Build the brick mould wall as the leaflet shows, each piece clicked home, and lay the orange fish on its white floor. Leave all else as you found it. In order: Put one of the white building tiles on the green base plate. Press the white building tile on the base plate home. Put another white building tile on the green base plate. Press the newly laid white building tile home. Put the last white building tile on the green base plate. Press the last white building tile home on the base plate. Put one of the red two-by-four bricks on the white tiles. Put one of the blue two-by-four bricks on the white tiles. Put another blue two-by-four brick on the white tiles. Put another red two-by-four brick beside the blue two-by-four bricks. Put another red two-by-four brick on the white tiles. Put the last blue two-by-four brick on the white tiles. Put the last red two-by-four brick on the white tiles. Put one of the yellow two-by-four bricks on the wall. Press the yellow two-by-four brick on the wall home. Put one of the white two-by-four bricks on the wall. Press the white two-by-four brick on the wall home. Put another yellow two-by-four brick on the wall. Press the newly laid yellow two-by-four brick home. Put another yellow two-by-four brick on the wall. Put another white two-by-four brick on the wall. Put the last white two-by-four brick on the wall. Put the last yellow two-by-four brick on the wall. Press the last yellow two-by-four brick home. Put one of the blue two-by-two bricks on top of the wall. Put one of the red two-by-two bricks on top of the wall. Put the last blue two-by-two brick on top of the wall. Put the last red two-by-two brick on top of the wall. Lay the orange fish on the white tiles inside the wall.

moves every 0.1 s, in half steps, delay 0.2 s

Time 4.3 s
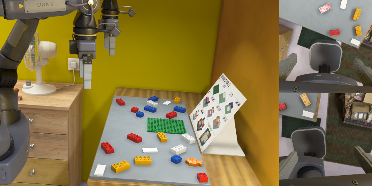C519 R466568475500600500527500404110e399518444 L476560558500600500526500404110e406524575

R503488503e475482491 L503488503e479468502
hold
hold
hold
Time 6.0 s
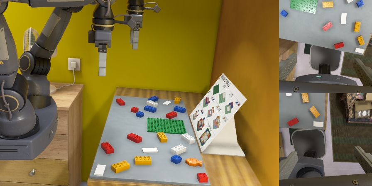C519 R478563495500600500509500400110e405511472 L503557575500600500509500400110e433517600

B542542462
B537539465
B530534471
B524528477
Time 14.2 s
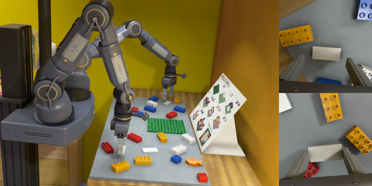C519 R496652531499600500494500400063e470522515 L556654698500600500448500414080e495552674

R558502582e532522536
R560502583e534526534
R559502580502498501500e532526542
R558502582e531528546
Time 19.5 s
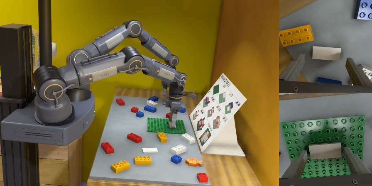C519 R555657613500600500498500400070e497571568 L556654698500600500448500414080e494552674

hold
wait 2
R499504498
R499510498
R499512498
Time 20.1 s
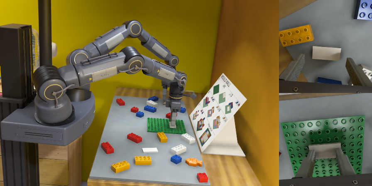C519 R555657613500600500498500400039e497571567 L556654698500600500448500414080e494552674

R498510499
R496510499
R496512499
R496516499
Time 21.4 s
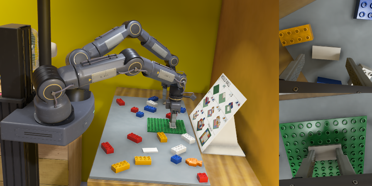C519 R555659613500600500498500400039e497573568 L555654698500600500448500414080e495552674

R496492499 L499534496
R496492499 L497528497
L496516499
L497510497
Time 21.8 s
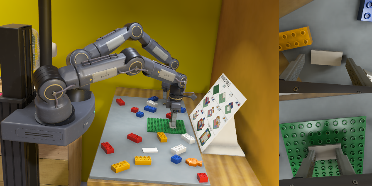C519 R555658613500600500498500400039e497572568 L556659698500600499448499414080e496556675

hold
hold
L498500499501500498470
hold
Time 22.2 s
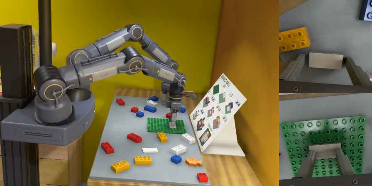C519 R555658613500600500498500400039e497571568 L556662697500600500448500414080e497557675

hold
hold
hold
hold
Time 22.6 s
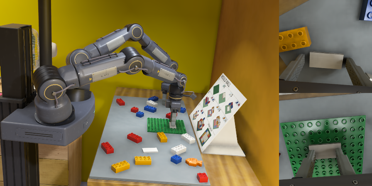C519 R555658613500600500498500400039e497571568 L556662698501600500448500414080e497556675

hold
hold
R494484490500504500540 L498480493500498500500
R489468478500512500540 L496462482500496500500
R478468452501528498540 L492458452500492500500
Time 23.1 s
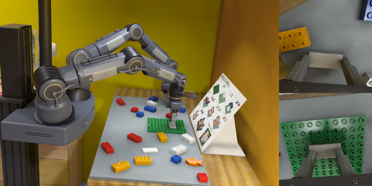C519 R555658613500600500498500400039e497571568 L556662698501600500448500414063e497556675

R464480428500542500540 L490466423500488500500
R456488409500552500500 L487478403502484501500
R455496407500554500500e482430445 L485492396499482502500
R453500404500556500500e481440447 L486500392499480502500
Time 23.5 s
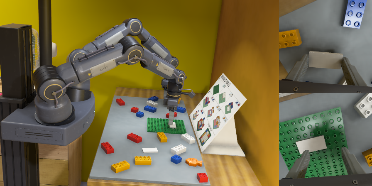C519 R551652603500600500478500402068e495557560 L555654688501600500454500411063e495548670

R455502407500556500500 L488502393500480500500
R453502404499556502500 L486500391500482500500
R454502402499556502500 L486500391500482500500
R455502405500556500500 L486502392500482500500
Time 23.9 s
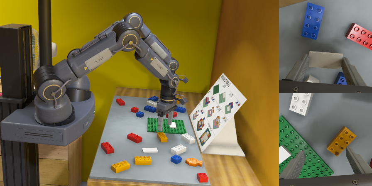C519 R541651583501600500440501420079e491543549 L552653665500600500467500406063e495541658

R455500407500556500500 L486502392500480500500
R454500409500554500500 L486500391500480500500
R459504416500548500500 L486500392498482499500
R470510436499536502500 L488504393498482499500
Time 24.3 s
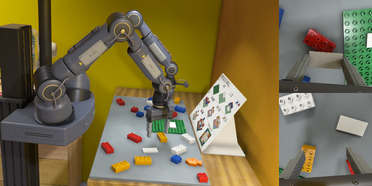C519 R531651562500600500411501453079e485533541 L550653641500600500481500402063e496537644

R480514459498524501500 L488510401500482500500
R491512481498512499500 L490520431500488500500
L493528463498494499500
L498520485
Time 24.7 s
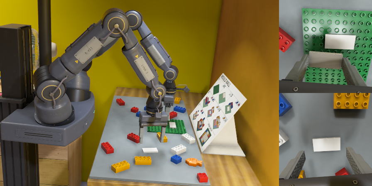C519 R525653547500600500402500480079e482530536 L547653618500600500495500400063e497537630

R498500501 L499506496500500500500
hold
L498502501
L498502501
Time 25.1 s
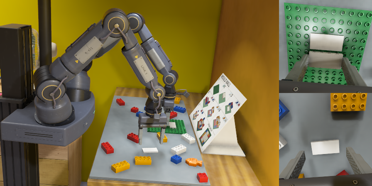C519 R525653547500600500402500482079e482530536 L547657613500600500498500400063e498539626

hold
R499502502
hold
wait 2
L500504500
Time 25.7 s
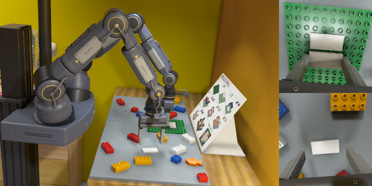C519 R525653547500600500402500482079e482530536 L547657613500600500498500400063e498539626

L500508500500498500500
L500508500
L502508501
L500510500
L498512499
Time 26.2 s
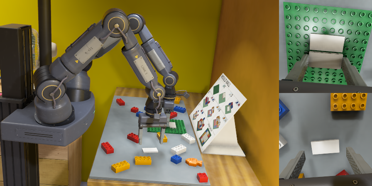C519 R525653547500600500402500482079e482530536 L547658613500600500499500400063e499540626

L498512499
L498516499
L498518499
hold
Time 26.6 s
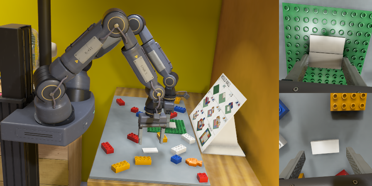C519 R524653547500600500402500482079e482530536 L547659613500600500498500400063e499540625

hold
L498508499
L498502499500500500510
L498500499500500500508
hold
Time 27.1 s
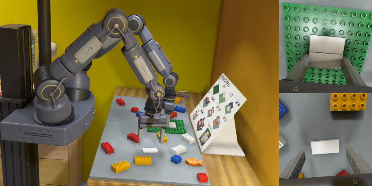C519 R525653547500600500402500482079e482531536 L547659613500600500498500400063e499541625

hold
hold
hold
L498500501
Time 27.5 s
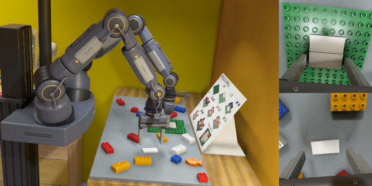C519 R525653547500600500402500482079e482530536 L547659613500600500498500400073e499540625

L498492501
L498486499
L498490499
hold
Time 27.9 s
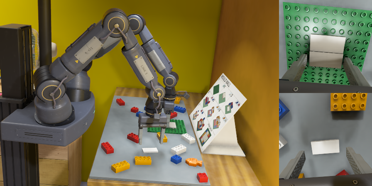C519 R525653547500600500402500482079e482530536 L547658613500600500498500400071e499540626

hold
L498502499500500500468
hold
hold
L500500500
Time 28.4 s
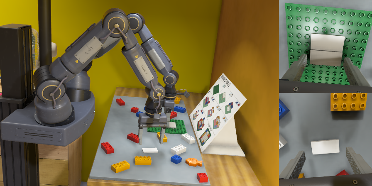C519 R525653547500600500402500482079e482530536 L547657613500600500498500400071e498539626

hold
hold
L498502499
L498506499
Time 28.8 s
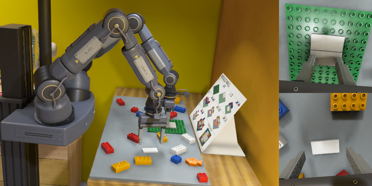C519 R525653547500600500402500482079e482530536 L547657613500600500498500400039e498539626

L498510499
L498510499
L498510499
L498510499
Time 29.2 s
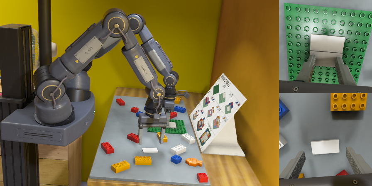C519 R525653547500600500402500482079e482530536 L547658613500600500498500400039e499540626

L498514499
L498516501
L498520501
L498524501
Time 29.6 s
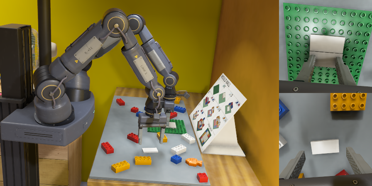C519 R524653547500600500402500482079e482530536 L547658613500600500498500400039e499540626

L498526501
L500504500
hold
hold
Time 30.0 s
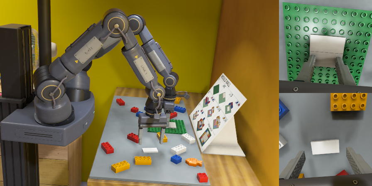C519 R525653547500600500402500482079e482531536 L547659613500600500498500400039e499541625

hold
hold
R498518501 L496496499
R498534501 L494492500
R498538501
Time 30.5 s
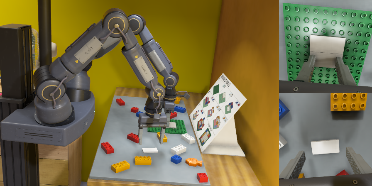C519 R525653547500600500402500482079e482530536 L547659613500600500498500400039e499541626

R498532501 L498498499
R498520501
R498512499
L500500500
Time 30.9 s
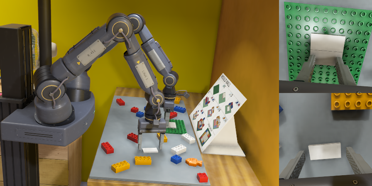C519 R525660547500600500402500482079e486535538 L547658613500600500498500400039e499540626

hold
hold
R498500499500500500471
hold
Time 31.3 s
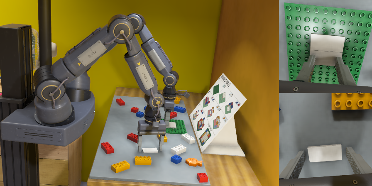C519 R524662547500600500402500482079e487536538 L547658613500600500498500400039e499539626

hold
hold
hold
hold
hold
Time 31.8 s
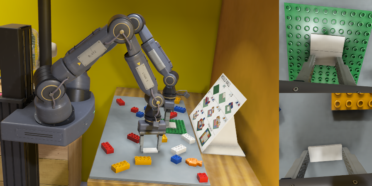C519 R524661547500600500402500482063e487535538 L547658613500600500498500400039e499540626

hold
R499484504500498500500 L492484506500504500509
R500464515500492500500 L483468516500508500500
R505458541500476500500 L465468538500516500500
R513466566500460500500 L449480559500526500500
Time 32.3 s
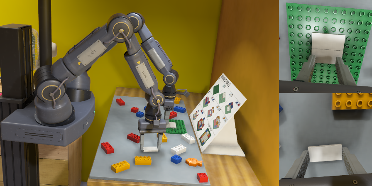C519 R525659548500600500402500480063e486535538 L546655614500600500496500400039e498538626

R516482585500450500500 L439492571500532500500
R519494596500442500500 L433498577500536500500
R520500601500440500500 L430502581500536500500
R520502601500440500500 L428502580500536500500
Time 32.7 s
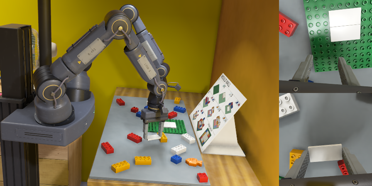C519 R528653563500600500413500451063e484532542 L535651627500600500476500403048e491531636

R519502598501440498500 L431502577500536500500
R520502601502440499500 L431502577502536501500
R519502598502442501500 L431500577502536501500
R519502596500442500500 L431500577500536500500
